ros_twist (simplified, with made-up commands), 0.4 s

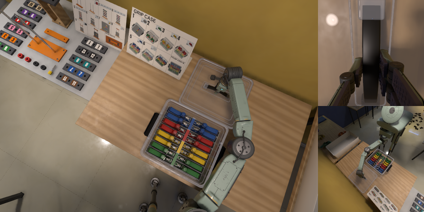R 906 95 38, 0 0 -100, 100 0 0, 23. Base. Camera 407 253 1090, 22 11 -97, 46 -89 0

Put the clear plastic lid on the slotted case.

twist: {linear: {x: 0.002, y: -0.003, z: 0.177}, angular: {x: 0.00, y: 0.00, z: 0.00}}
gripper: {position: 0.013}
cmd_vel: {linear: {x: 0.000, y: 0.000}, angular: {z: 0.000}}
